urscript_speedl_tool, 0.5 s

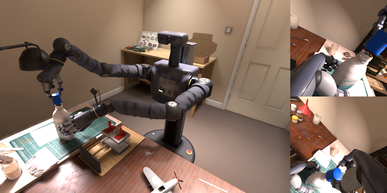R -391 337 629, 1 100 0, -37 0 -93, 16, tips 16 25 125, 16 67 125, 6 45 63, -10 43 56, -22 42 51. L -368 486 624, -88 42 22, 24 0 97, 69, tips 15 -5 125, 21 -88 126, 4 -88 125, -12 -88 121, -27 -87 110. Base. Camera 593, 2 47 89, 100 -4 0

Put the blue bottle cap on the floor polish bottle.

speedl(in_tool([0.000, 0.000, 0.000, 0.00, 0.00, 0.00]), a=5) # right
rq_move(252) # right
set_thumb([0.000, 0.000, 0.000]) # right
set_index([0.000, 0.000, 0.000]) # right
set_middle([0.000, 0.000, 0.000]) # right
set_ring([0.000, 0.000, 0.000]) # right
set_little([0.000, 0.000, 0.000]) # right
speedl(in_tool([0.002, -0.001, 0.013, -0.01, 0.00, 0.00]), a=5) # left
rq_move(73) # left
set_thumb([0.000, 0.000, 0.000]) # left
set_index([0.000, 0.000, 0.000]) # left
set_middle([0.000, 0.000, 0.000]) # left
set_ring([0.000, 0.000, 0.000]) # left
set_little([0.000, 0.000, 0.000]) # left
set_base([0.000, 0.000, 0.000])
